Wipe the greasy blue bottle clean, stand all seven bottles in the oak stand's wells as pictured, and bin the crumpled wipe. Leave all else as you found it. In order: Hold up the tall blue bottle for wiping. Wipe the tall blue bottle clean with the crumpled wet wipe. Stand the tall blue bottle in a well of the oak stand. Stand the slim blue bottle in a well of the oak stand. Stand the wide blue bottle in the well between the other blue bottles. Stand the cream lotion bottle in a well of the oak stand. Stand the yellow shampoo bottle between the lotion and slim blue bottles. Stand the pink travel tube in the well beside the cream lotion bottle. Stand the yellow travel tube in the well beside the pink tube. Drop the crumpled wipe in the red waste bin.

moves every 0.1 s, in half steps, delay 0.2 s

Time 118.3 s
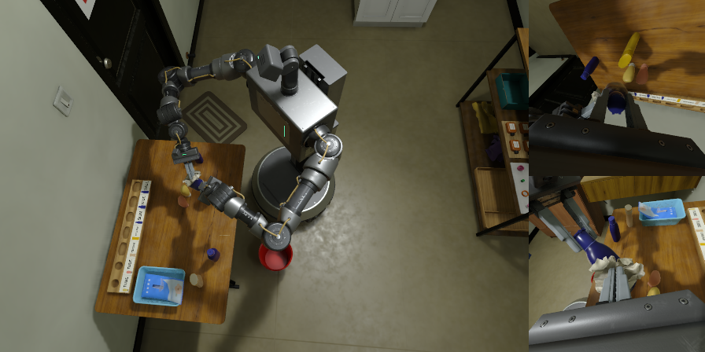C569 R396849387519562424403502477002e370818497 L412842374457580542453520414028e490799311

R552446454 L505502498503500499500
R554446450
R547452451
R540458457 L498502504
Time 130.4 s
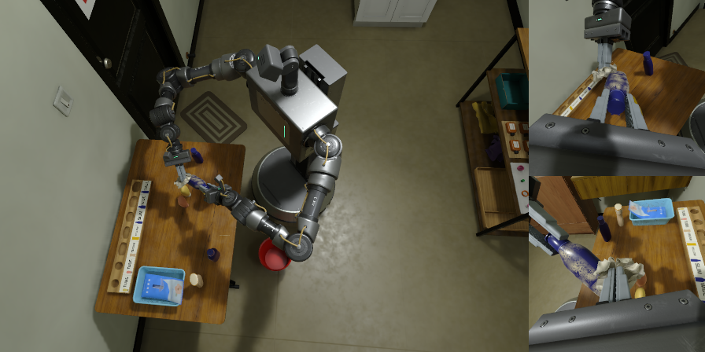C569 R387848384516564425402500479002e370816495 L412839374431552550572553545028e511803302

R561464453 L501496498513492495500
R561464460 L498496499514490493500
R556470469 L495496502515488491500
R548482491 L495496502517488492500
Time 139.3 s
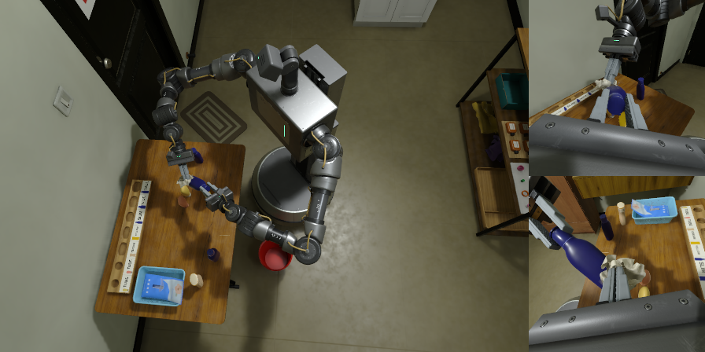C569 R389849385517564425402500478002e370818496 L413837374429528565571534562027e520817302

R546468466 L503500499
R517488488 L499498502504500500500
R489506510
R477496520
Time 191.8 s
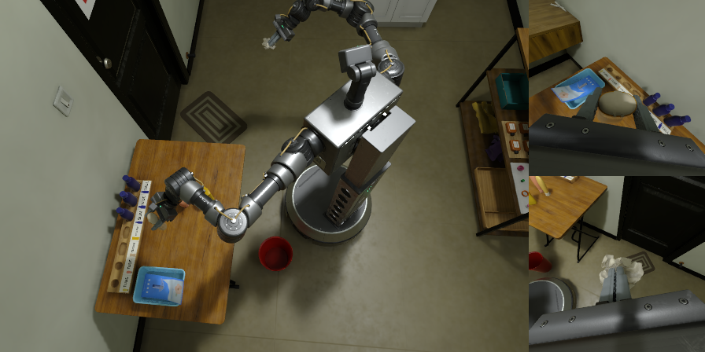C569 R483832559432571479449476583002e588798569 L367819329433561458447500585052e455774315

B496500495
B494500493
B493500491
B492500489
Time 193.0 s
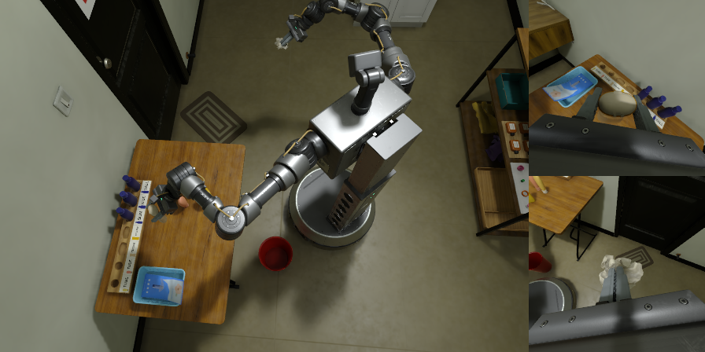C569 R499832558431571484455476586002e605798561 L366819338430561463453500588052e453774318

B492500490
B494500492
B496500495
B497500497
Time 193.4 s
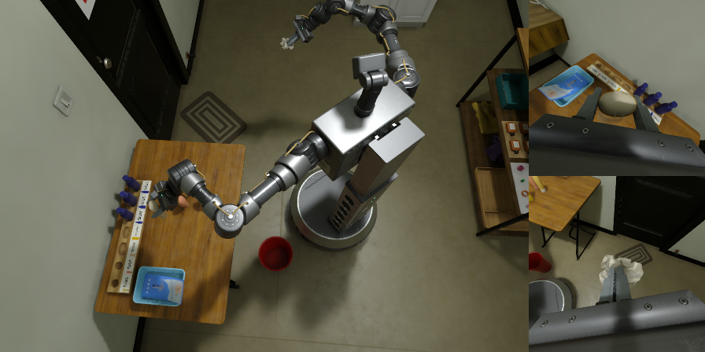C569 R505832558431571486458476587002e612798557 L366819342429561465456500590052e452774319

hold
B499500499
B498500498
B496500495
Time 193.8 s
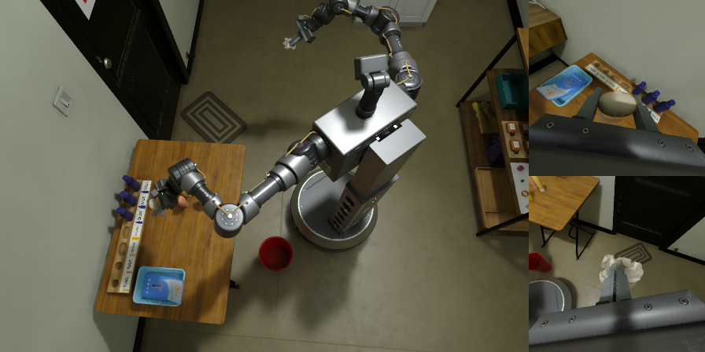C569 R508832558430571487459476588002e614798556 L366819344428561466457500591052e452774319

B494500492
B493500490
B491500489
B491500488
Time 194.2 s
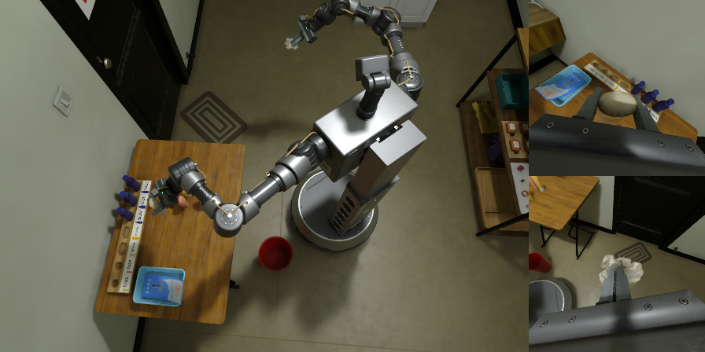C569 R511832558430571488460476589002e617798554 L366819345428561467459500591052e451774320

B490500487
B489500486
B489500486
B489500486
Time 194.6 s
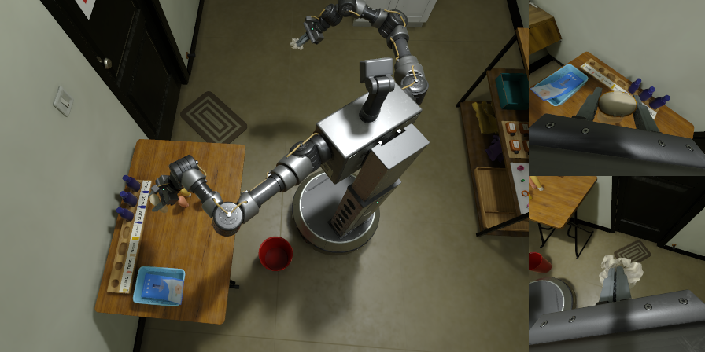C569 R517832557430571490463476590002e624798550 L366819348427561469461500592052e451774321

B490500487
B491500488
B492500489
B493500491
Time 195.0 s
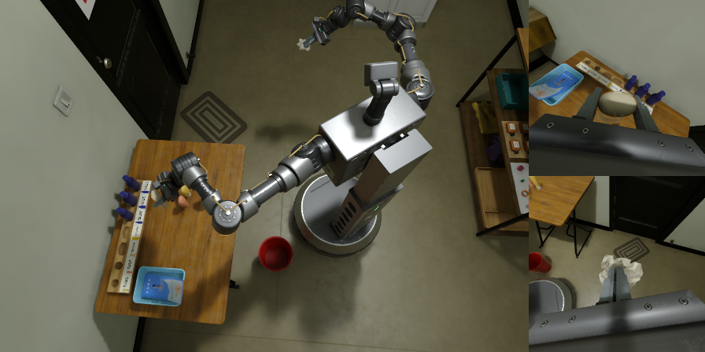C569 R525832555430571493467476591002e632798544 L367819353426561472465500594052e450774322

B494500493
B495500495
B497500497
hold
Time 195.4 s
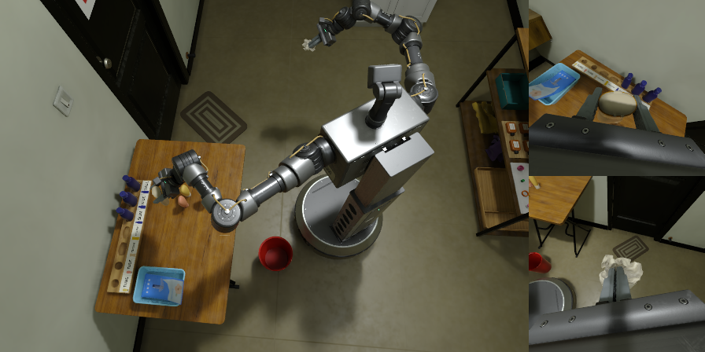C569 R532832554429571495469476592002e637798540 L367819357425561474468500595052e449774324

B499500498
B498500497
B496500495
B494500493
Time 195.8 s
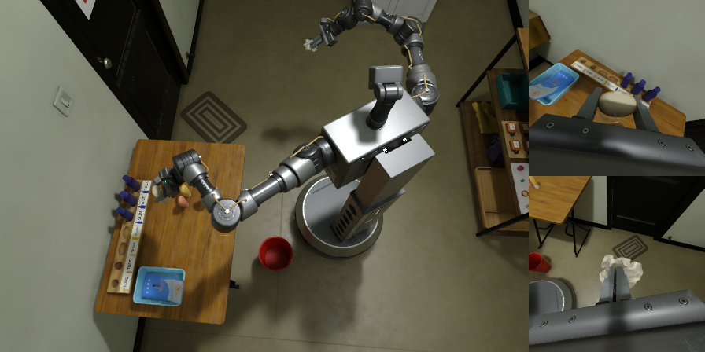C569 R534832554429571496470476592002e639798539 L367819358425561475469500595052e449774324

B492500490
B491500488
B490500487
B490500487
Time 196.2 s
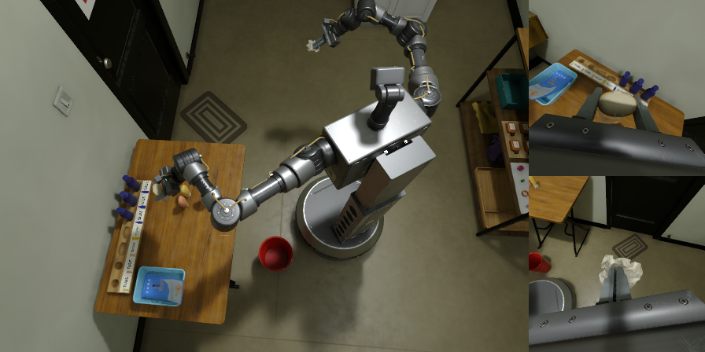C569 R538832553429571497472476593002e642798536 L367819360424561477470500595052e449774324

B490500486
B489500486
B489501486
B490500487
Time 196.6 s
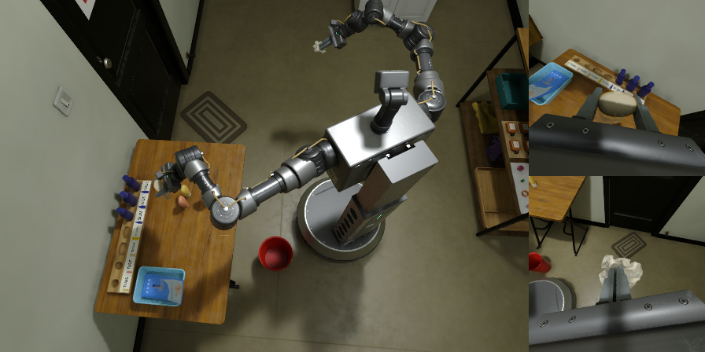C569 R544832551429571499475476594002e649798530 L368819364424561479473500596052e448774326

B491500489
B492500490
B493500491
B494500492
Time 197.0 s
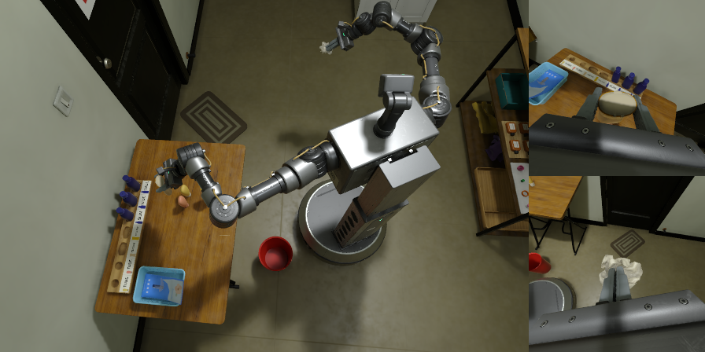C569 R553832549429571502479476595002e656798524 L369818369423561482477500597052e447774328

B495500495
hold
B499500499
hold
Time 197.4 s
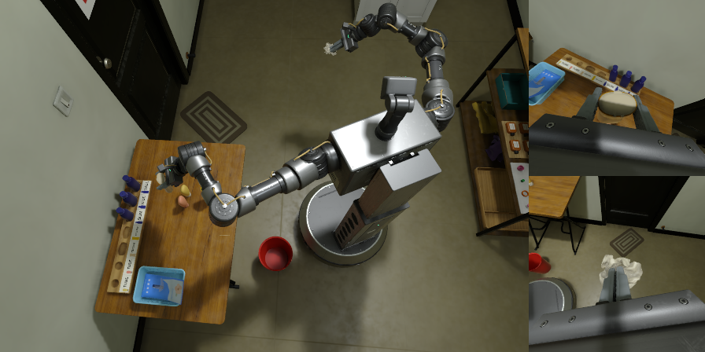C569 R558832547429571504481476595002e660798520 L369819372422561484480500598052e447774329

hold
B499500499
hold
B498500497
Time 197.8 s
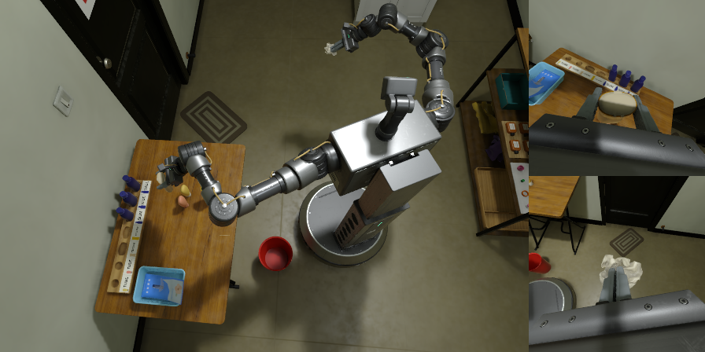C569 R558832547429571504481476595002e661798520 L369819373422561484480500598052e447774329

B498500497
B497500496
B497500496
B496500495
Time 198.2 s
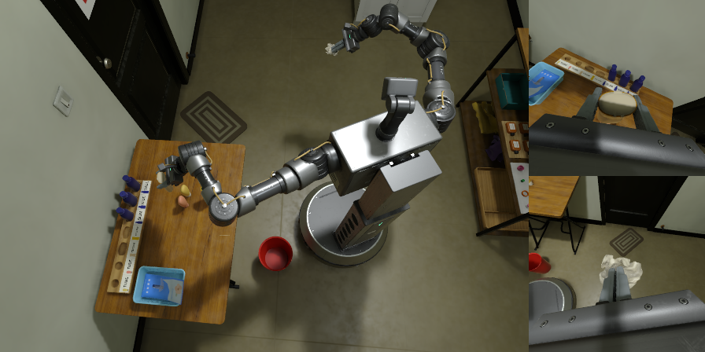C569 R560832547429571505482476595002e662798519 L370819373422561485481500598052e447774329

B496500495
B495500494
B495500494
B495500493
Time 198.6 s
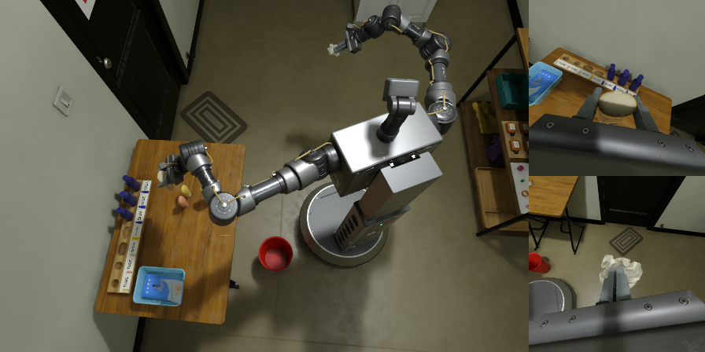C569 R562832546429571505483476596002e664798517 L370819375422561486482500598052e447774329

B495500493
B494500492
B493500492
B493500491
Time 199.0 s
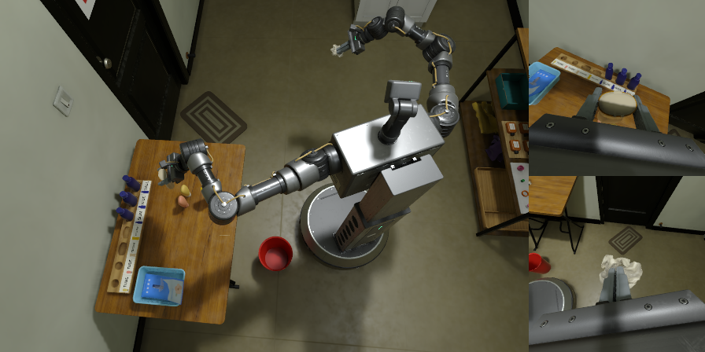C569 R566832544430571507485476596002e667798513 L371819377422561487484500599052e446774330

B493500491
B493500490
B492500490
B491500489
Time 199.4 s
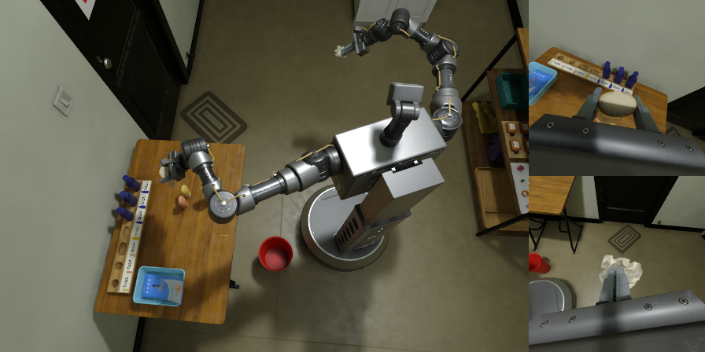C569 R571832542430571508487476596002e671798509 L371819380422561489486500599052e446774331

B491500489
B491500488
B491500488
B490501487
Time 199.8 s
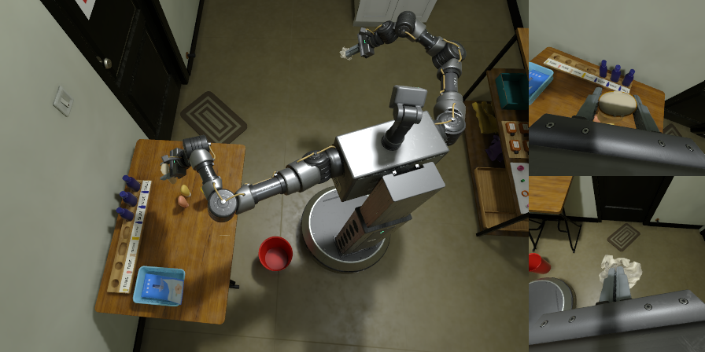C569 R577832540430571511490476597002e676798503 L373819383421561492489500599052e446774332

B490501487
B489501487
B489501488
B489501487
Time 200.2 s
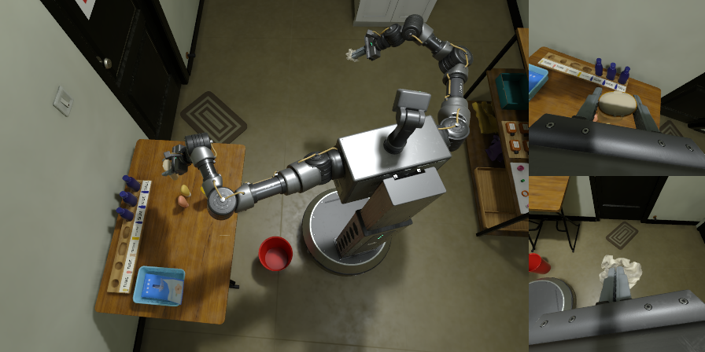C569 R583832537430571513493476597002e682798496 L374819387421561494492500600052e445774334

B489501486
B488501485
B488501485
B488501485
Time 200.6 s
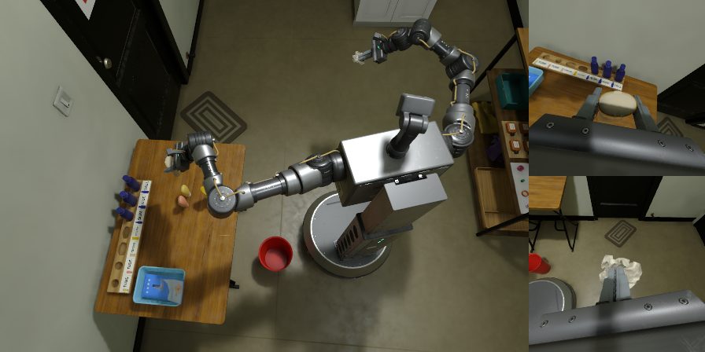C569 R591832532431571516498476597002e688798488 L376819392421561498497500600052e445774336

B487501485
B486501484
B487501484
B487501484
